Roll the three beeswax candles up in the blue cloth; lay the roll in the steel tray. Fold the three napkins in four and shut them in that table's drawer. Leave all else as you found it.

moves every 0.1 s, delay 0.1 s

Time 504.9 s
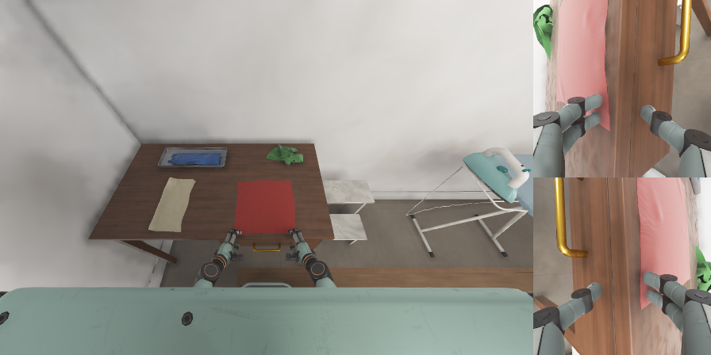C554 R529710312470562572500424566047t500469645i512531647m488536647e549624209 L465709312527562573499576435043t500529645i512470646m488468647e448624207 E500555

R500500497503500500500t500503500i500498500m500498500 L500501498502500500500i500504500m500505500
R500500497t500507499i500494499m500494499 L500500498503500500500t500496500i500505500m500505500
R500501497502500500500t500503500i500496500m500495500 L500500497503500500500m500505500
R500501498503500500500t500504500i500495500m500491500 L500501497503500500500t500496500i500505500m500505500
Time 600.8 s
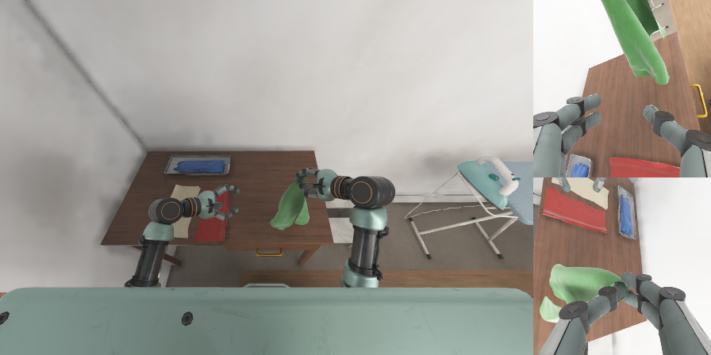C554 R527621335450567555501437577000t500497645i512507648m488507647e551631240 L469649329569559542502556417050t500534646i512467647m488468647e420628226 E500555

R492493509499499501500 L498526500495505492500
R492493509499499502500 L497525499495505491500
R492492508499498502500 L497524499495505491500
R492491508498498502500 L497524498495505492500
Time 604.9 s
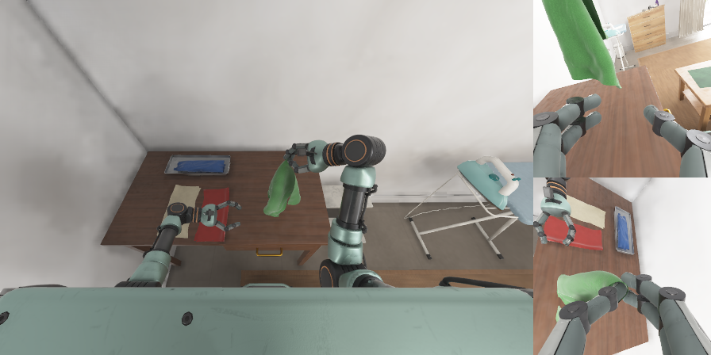C554 R518610348441566546505446584000t500497645i512507648m488507647e546626263 L467679328594532511500534406050t500534646i512467647m488468647e420628250 E500555

R496501501494505505500
R496502501494505505500
R496502502494506506500
R496501502493507506500
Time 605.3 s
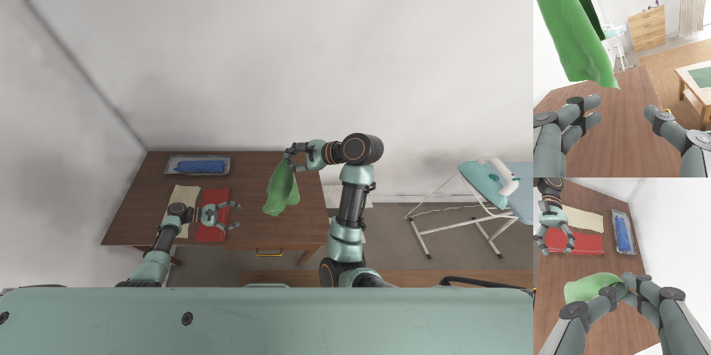C554 R517611349439566545515454587000t500497645i512507648m488507647e546626263 L467679328594532511500534406050t500534646i512467647m488468647e421628250 E500555

R496501502492507507500
R495501503492508507500
R496501503491508507500
R495500503491508507500
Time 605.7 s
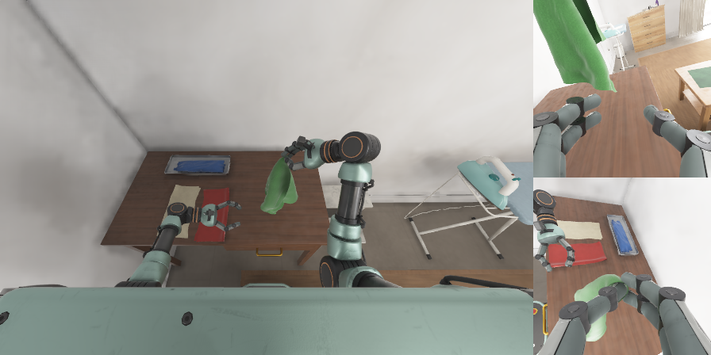C554 R516611351437565543531470590000t500497645i512507648m488507647e546625265 L467679328594532511500534406050t500534646i512467647m488468647e421628250 E500555

R496501503491508507500
R495501503491508508500
R495500504492508508500
R496500504491508508500
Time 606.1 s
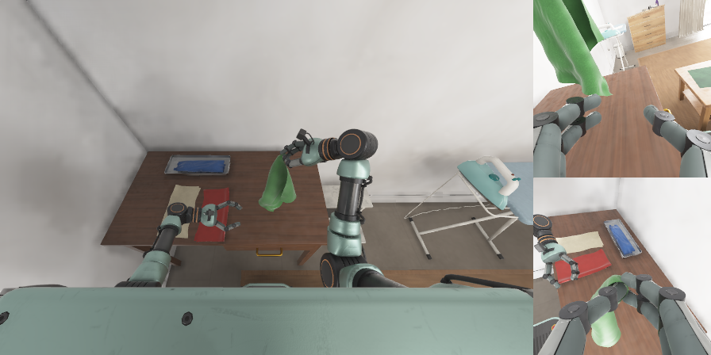C554 R514611353435563543544485589000t500497645i512507648m488507647e547625266 L467679328594532511500534406050t500534646i512467647m488468647e420628250 E500555

R496501504491508507500
R496500504492508507500
R495500503492507507500
R496500503493506506500
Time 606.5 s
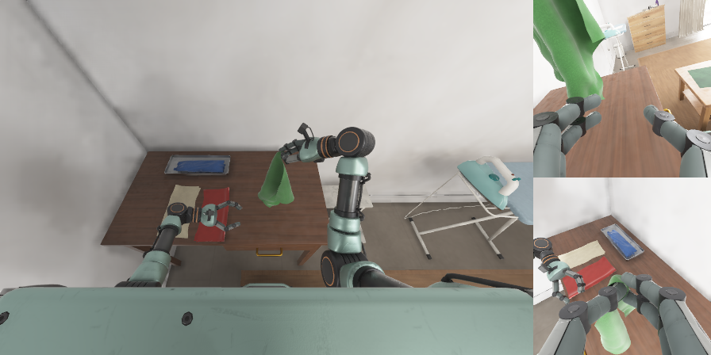C554 R513611355433562541555504583000t500497645i512507648m488506646e547624268 L467679328594532511500534406050t500534646i512467647m488468647e420628250 E500555

R496500503493507506500
R496500503493506505500
R496500503494505505500
R497500502495505504500
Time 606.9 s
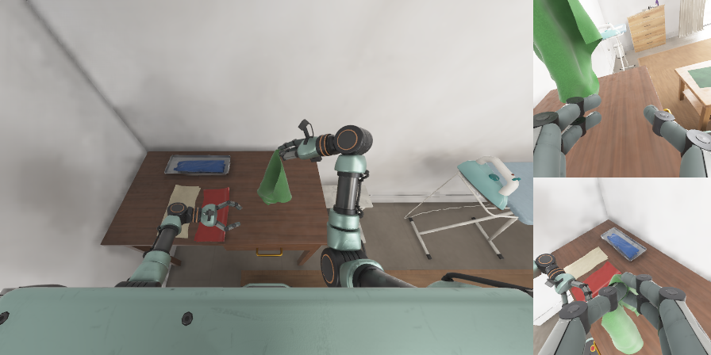C554 R512611357432561541561515578000t500497645i512507648m488506646e547624269 L467679328594532511500534406050t500534646i512467647m488468647e420628250 E500555

R498500501496504503500
R498500500498502502500
hold
hold
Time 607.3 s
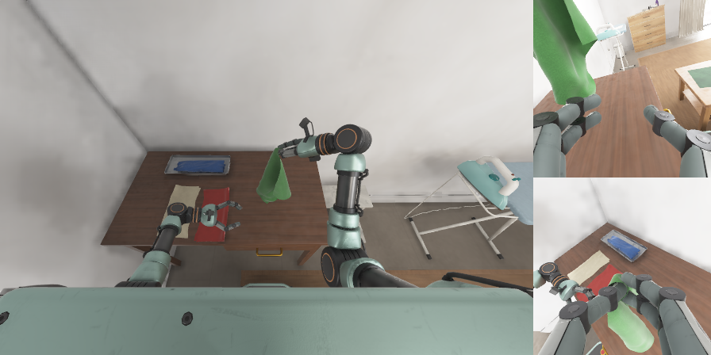C554 R512610358432560542563520575000t500497645i512507648m488506646e548624269 L467679328594532511500534406050t500534646i512467647m488468647e420628250 E500555

R498500499
hold
hold
hold
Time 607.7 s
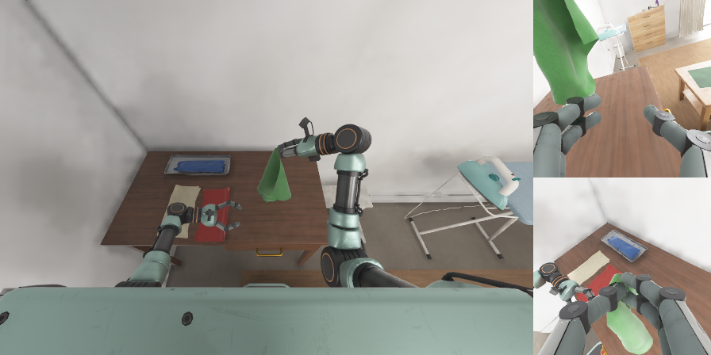C554 R512610358432560542563520575000t500497645i512507648m488506646e547624270 L467679328594532511500534406050t500534646i512467647m488468647e420628250 E500555

hold
hold
hold
hold
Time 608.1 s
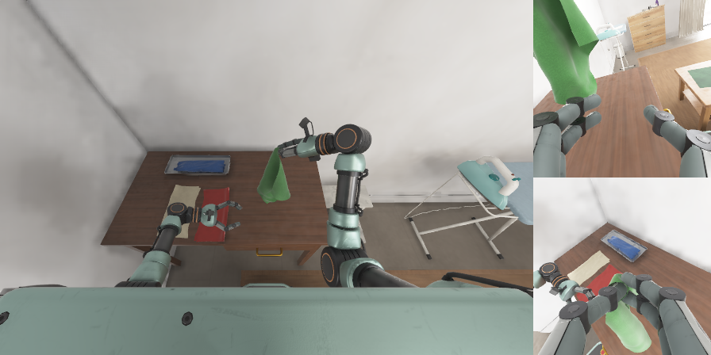C554 R512610358432560542563520575000t500497645i512507648m488506646e547624270 L467679328594532511500534406050t500534646i512467647m488468647e420628250 E500555

hold
hold
hold
hold
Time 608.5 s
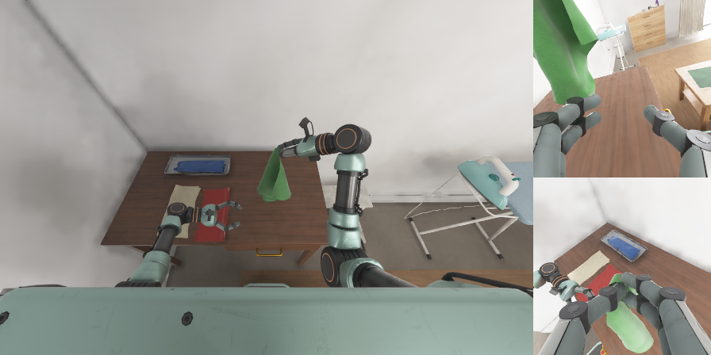C554 R512610358432560542563520575000t500497645i512507648m488506646e547624270 L467679328594532511500534406050t500534646i512467647m488468647e420628250 E500555

hold
hold
hold
hold
hold
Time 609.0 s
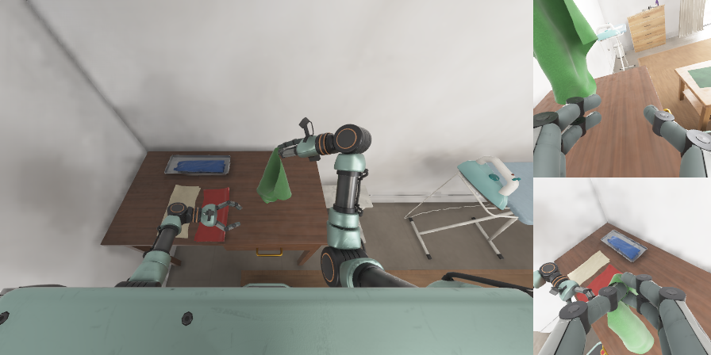C554 R512610358432560542563520575000t500497645i512507648m488506646e547624270 L467679328594532511500534406050t500534646i512467647m488468647e420628250 E500555

hold
hold
hold
hold
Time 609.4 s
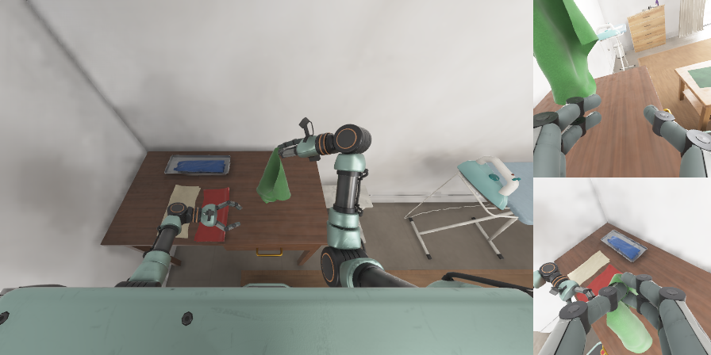C554 R512610358432560542563520575000t500497645i512507648m488506646e547624270 L467679328594532511500534406050t500534646i512467647m488468647e420628250 E500555

hold
hold
L501498499500499498500t500504500i500496500m500496500
L503495498499497497500t500512500i500487500m500487500
L504494498499495496500t500520500i500480500m500479500
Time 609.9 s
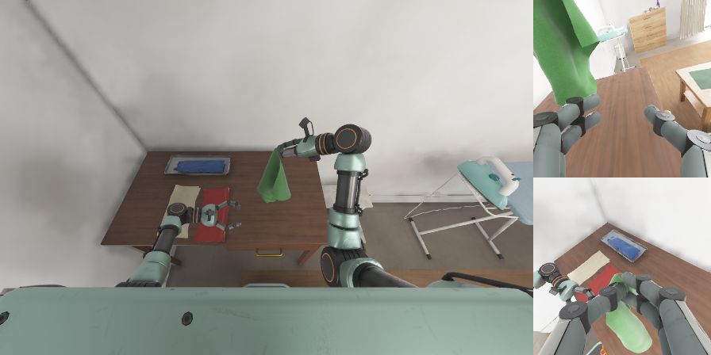C554 R512610358432560542563520575000t500497645i512507648m488506646e547624269 L468678328594530513502533406058t500538646i512463647m488464647e421628248 E500555

L505492498499495495500t500525500i500475500m500474500
L505491498499494495500t500527500i500475500m500473499
L505491497498493494500t500522500i500478500m500478499
L505490498498493493500t500512499i500486499
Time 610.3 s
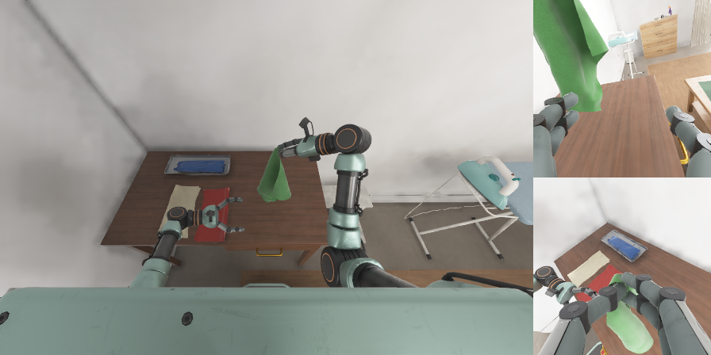C554 R512610358432560542563520575000t500497645i512507648m488506646e547624270 L471673327595522522515530406126t500572646i512430647m488429647e421629242 E500555

L505489498498493493500t500506499
L504488497498493493500
L503488498498492493500t500501500i500499500
L503488498498491493500
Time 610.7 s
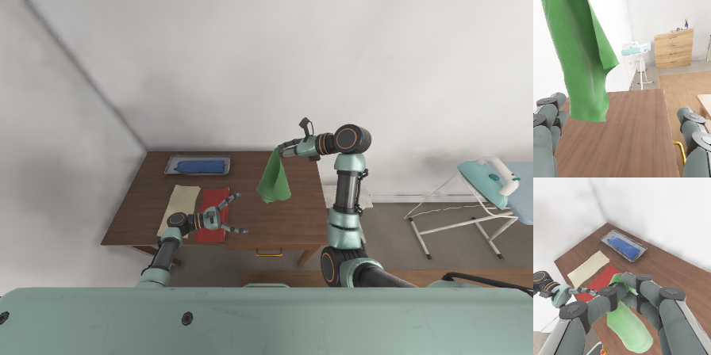C554 R512610358432560542563520575000t500497645i512507648m488506646e547624270 L473668327594515531527525407126t500576645i512426646m488426647e422629236 E500555

L502488497498492492500
L501489497498492492500
L501489498498492492500
L500489497498492493500
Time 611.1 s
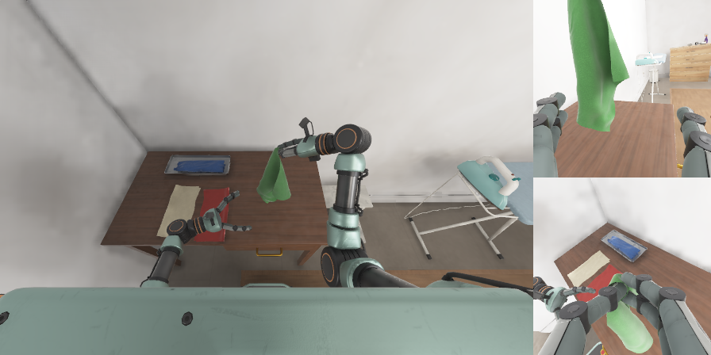C554 R512610358432560542563520575000t500497645i512507648m488506646e547624270 L474661327590504544543517411126t500575646i512426647m488426647e424629229 E500555

L499489497498492493500
L499490497498492493500
L498491497498492493500
L498492497498493493500
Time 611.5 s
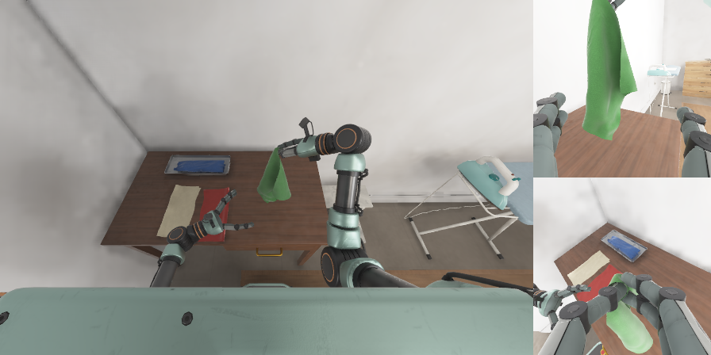C554 R512610358432560542563520575000t500497645i512507648m488506646e547624270 L474657326585498553553510416126t500575646i512426647m488426647e425628222 E500555

L497493498498493494500
L497494498498494494500
L497495497499495495500
L497496497499495496500
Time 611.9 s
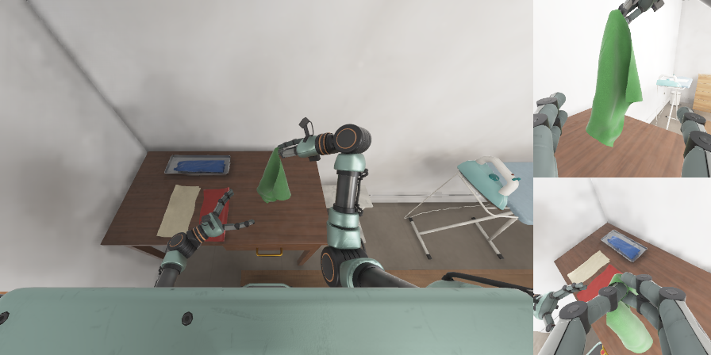C554 R512610358432560542563520575000t500497645i512507648m488506646e547624270 L473653326579493561561503421126t500575646i512426647m488426647e427627217 E500555

L497496497499496496500
hold
hold
hold
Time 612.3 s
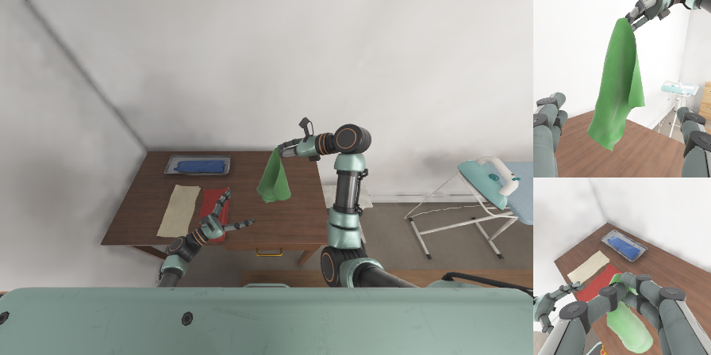C554 R512610358432560542563520575000t500497645i512507648m488506646e547624270 L472652325577491564564500423126t500575646i512426647m488426647e427627215 E500555

L500501501t500492500i500508500m500509500
L502502502500501500500t500488500i500512500m500512500
L502502502500502501500t500489500i500511500m500511500
L503502502500502501500t500491499i500510499m500511499
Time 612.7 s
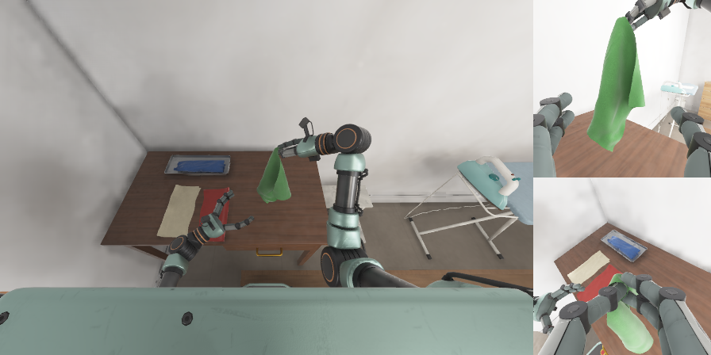C554 R512610358432560542563520575000t500497645i512507648m488506646e547624270 L474652326578492562563501422107t500563646i512438647m488439647e428627217 E500555

L503503502500502500500t500493500i500511500m500511500
L503503503500503500500t500494500i500511500m500511500
L504502504500503501500t500494500i500512500m500512500
L505503504499503501500t500493500i500512500m500512500
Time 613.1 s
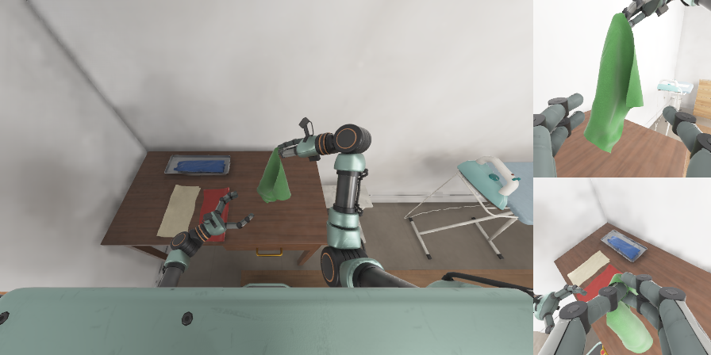C554 R512610358432560542563520575000t500497645i512507648m488506646e547624270 L476653328580493559559501420085t500555646i512452647m488453647e429628220 E500555

L504503504499503500500t500493500i500512500m500512500
L504503504500503501500t500492500i500512500m500512500
L505503504500503501500t500492500i500512500m500512500
L505503504500503501500t500491500i500512500m500512500
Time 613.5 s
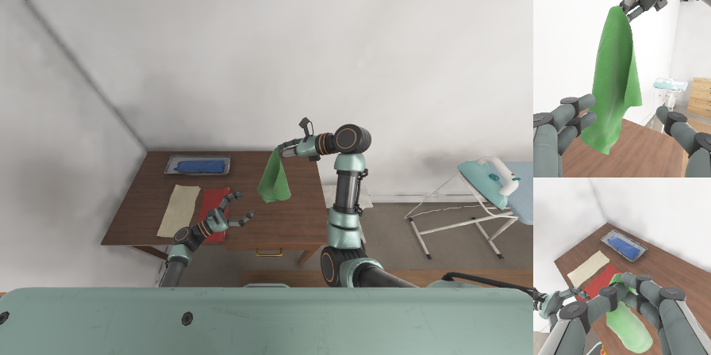C554 R512610358432560542563520575000t500497645i512507648m488506646e547624270 L479654330583494555556501417062t500546646i512466647m488467647e430629224 E500555

L505503504499503501500t500491500i500505500m500505500
L505503504499504501500t500490500i500505500m500505500
L505503505500504500500t500488500
L505504505500504500500t500499500
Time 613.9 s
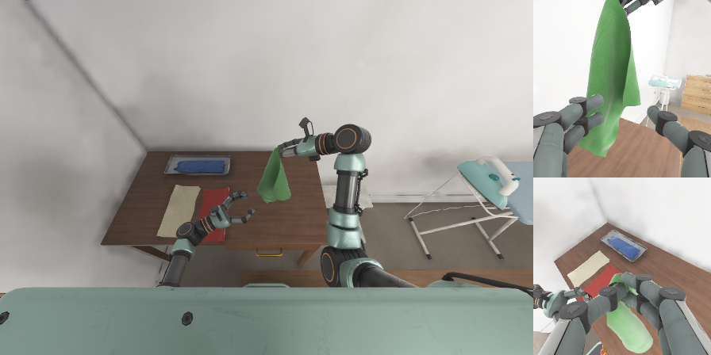C554 R512610358432560542563520575000t500497645i512507648m488506646e547624270 L481655332586495551551501414046t500535646i512471647m488472647e431630228 E500555

L505503505500503501500t500496499i500506499m500505499
L505503504499503501500i500501500m500501500
L504503504499504501500t500492499i500503499m500503499
L504503504500504501500t500497500i500498500m500498500
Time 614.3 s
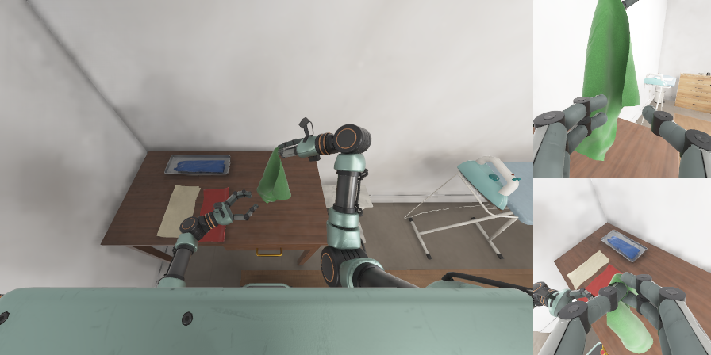C554 R512610358432560542563520575000t500497645i512507648m488506646e547624270 L484656334588497547547500412039t500531645i512475646m488475646e432631233 E500555

L504503505500503501500t500498500i500501500m500501500
L504504504499503501500t500499500i500498500m500498500
L504503504500504501500
L504503503500503500500
